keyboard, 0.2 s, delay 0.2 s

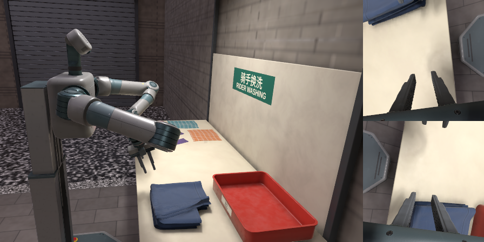R -149 648 1234, 27 94 22, 92 -32 22, 39. L -191 655 1425, 35 93 -9, -92 32 -22, 39. Base. Camera 775, 1 29 96, 100 -4 0

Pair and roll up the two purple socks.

B 3 63 0.0
